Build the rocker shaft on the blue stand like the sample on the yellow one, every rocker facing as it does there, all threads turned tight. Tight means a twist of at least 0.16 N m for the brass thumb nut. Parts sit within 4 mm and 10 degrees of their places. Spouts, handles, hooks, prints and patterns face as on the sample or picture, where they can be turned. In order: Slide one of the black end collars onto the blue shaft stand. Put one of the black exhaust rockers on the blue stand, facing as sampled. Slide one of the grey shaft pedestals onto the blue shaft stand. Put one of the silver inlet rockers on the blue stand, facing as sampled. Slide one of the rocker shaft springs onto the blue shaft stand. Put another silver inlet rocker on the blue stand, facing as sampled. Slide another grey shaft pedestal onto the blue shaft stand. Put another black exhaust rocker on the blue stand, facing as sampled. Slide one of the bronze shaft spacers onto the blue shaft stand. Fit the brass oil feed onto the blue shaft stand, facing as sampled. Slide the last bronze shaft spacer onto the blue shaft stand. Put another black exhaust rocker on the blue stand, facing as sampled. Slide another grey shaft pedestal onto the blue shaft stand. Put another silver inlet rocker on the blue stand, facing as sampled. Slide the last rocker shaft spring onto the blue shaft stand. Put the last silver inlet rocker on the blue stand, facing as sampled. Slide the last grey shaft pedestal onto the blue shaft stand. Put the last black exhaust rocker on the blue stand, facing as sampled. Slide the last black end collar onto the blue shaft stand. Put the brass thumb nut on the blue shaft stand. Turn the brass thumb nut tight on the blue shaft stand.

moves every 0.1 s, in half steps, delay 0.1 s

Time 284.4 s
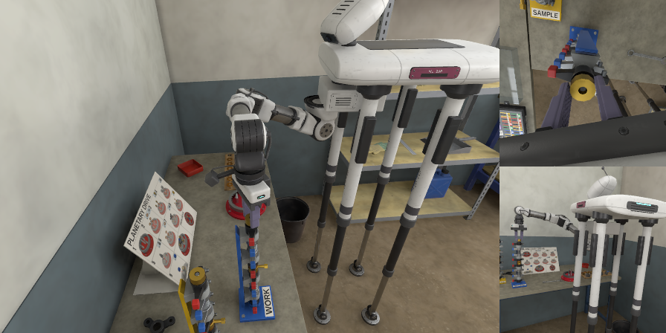C533 R500618369499600500467499595031e497574458

R500500500500610500500
R500500500500584500500
R500500500498556501500e498502501
R500500500498542501500e492516498
R500500500500538500500
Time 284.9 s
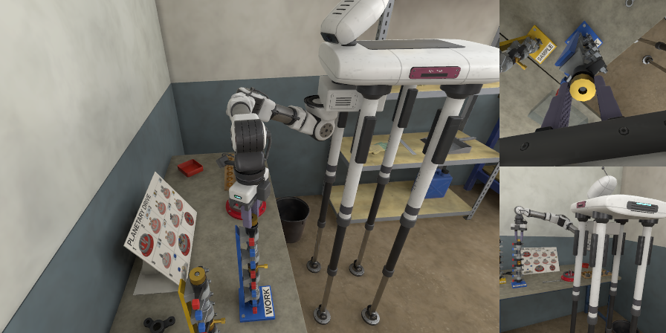C533 R500618369499600500548500588031e497574458

R500500500500538500500
R500500500500542500500
R500500500499568498500
R500500500499588498500
R500500500500566500500
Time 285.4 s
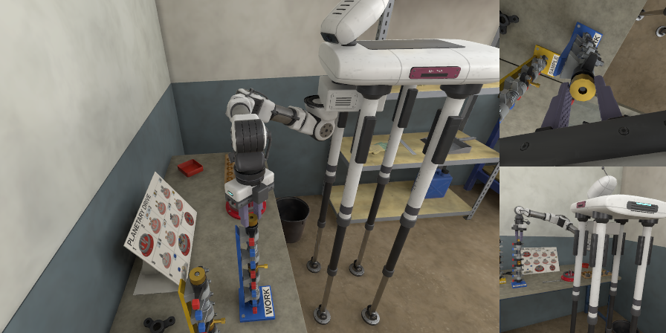C533 R500618369499600500580501560031e497574458

hold
R500500500500504500500
hold
R500500500500500500510
R500500500500498500508
R500500500500488500500
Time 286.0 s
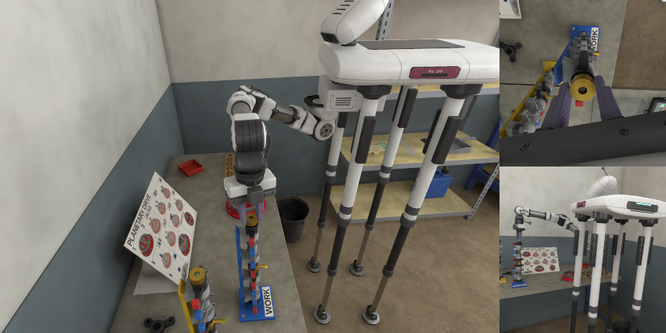C533 R500618369499600500594501534031e498572459

R500500500500450500500
R500500500500410500500
R500500500500390500500
R500500500501386502500
R500500500501386502500
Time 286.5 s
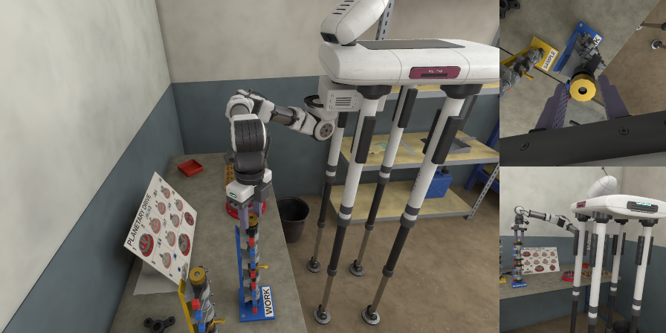C533 R500618369499600500554500584041e497575458

R500500500500386500500
R500500500500386500500
R500500500500384500500
R500502500501384502500
R500500500501386502500
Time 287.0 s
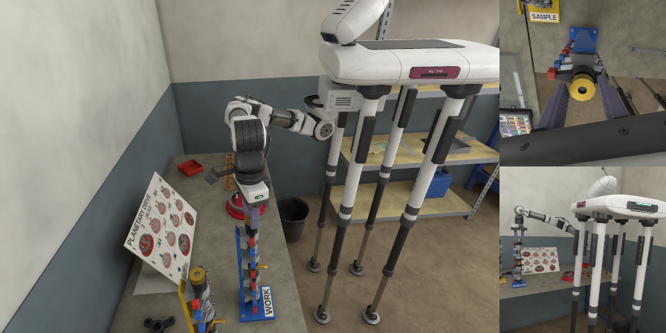C533 R500618369499600500455499589039e495580457

R500500500500386500500
R500500500500384500500
R500500500500384500500
R500500500501386502500
R500500500500386500500
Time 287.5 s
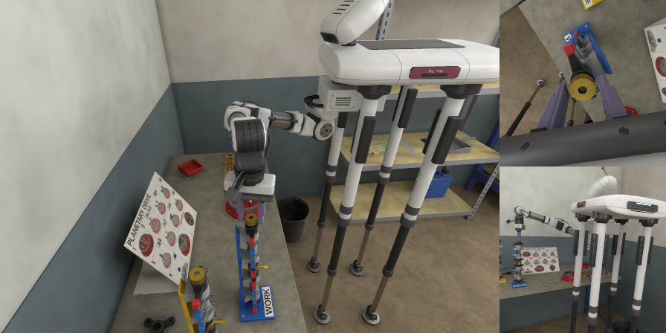C533 R500618369499600500400499507039e494583456

R500500500500386500500
R500500500500386500500
R500500500501384502500e501496502
R500502500501384502500
R500500500500386500500
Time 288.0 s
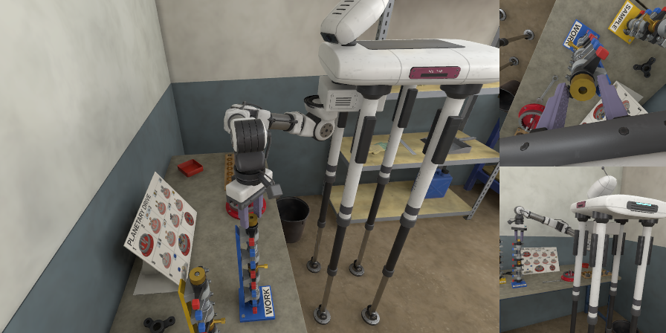C533 R500618369498600500443499418039e494585455

R500500500500386500500
R500500500500386500500e501496502
R500500500501384502500e504486502
R498498501501384502500
R500500500500386500500
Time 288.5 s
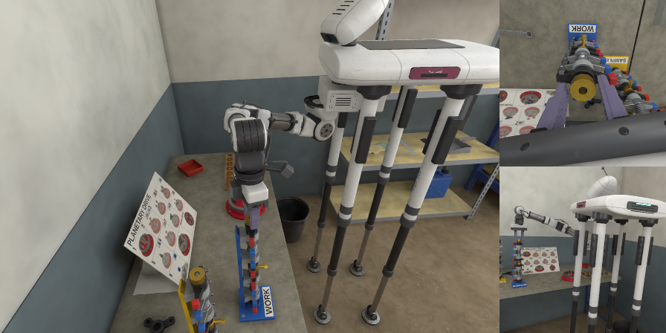C533 R500618369498600500542501409039e494585456

R500502500500386500500
R500500500501384502500
R500500500501392502461
R500500500500434500500
R500500500500486500500
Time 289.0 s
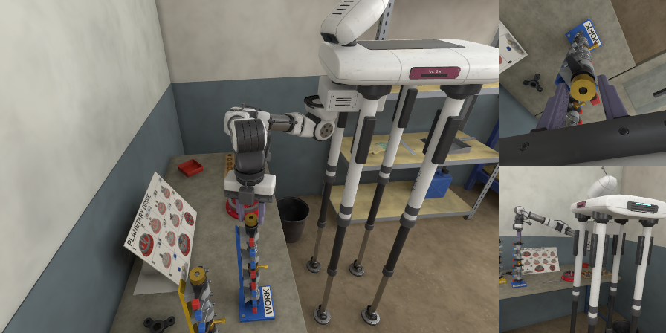C533 R500618369499600500599501484038e493587455

R500500500500544500500
R500500500500590500500
R500500500500612500500
R500500500500614500500
R500500500499614498500
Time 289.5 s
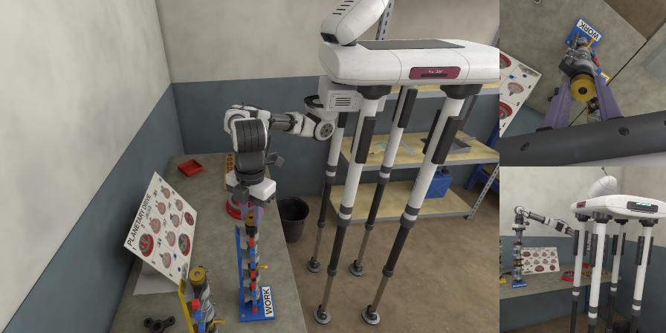C533 R500618369498600500573501432030e494586455

R500500500499616498500
R500500500499616498500
R500500500500610500500
R498500501500584500500
R498500501500556500500
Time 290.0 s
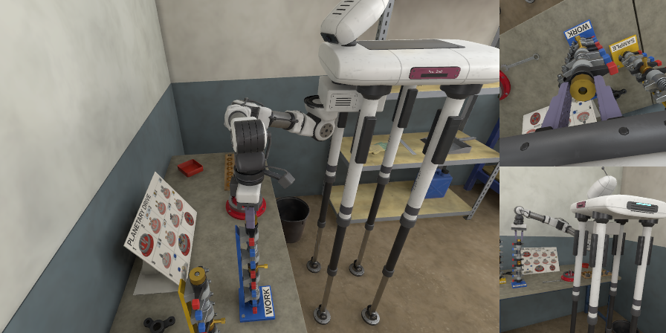C533 R500618369499600500482500402030e495582456

R498500501500542500500
R500500500500538500500
R500500500500538500500
R500500500500542500500
R498500501500568500500
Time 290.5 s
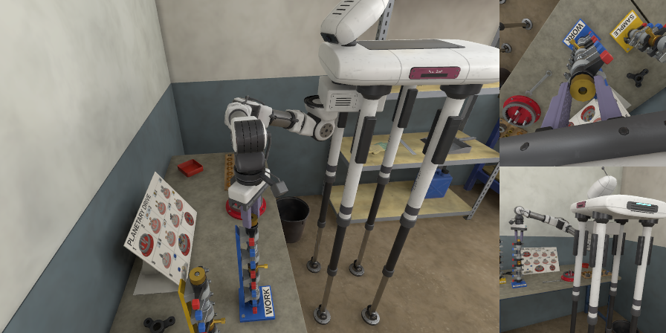C533 R500618369499600500446500416030e495581457

R498500501500596500500
R500500500500610500500
R500500500500614500500
R500500500500616500500
R500500500500610500500
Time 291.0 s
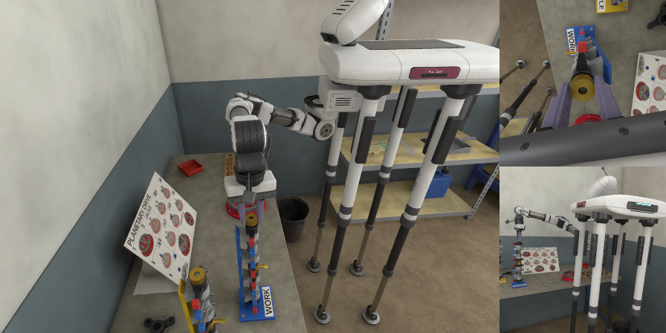C533 R500619369499600500400499499030e497576458

R500500500498584501500
R501500502498556501500
R501500502500542500500
R501500502502538499500
R500500500500538500500
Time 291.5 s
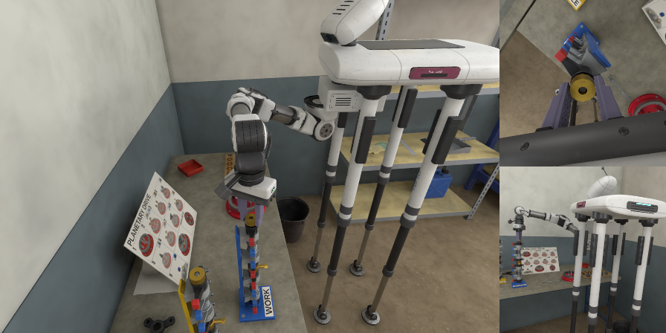C533 R500619369498600500413499549030e497574458

R500500500500542500500e495512499
R500500500499568498500e492516498
R500500500499596498500
R500500500499612498500e498504501
R500500500500614500500
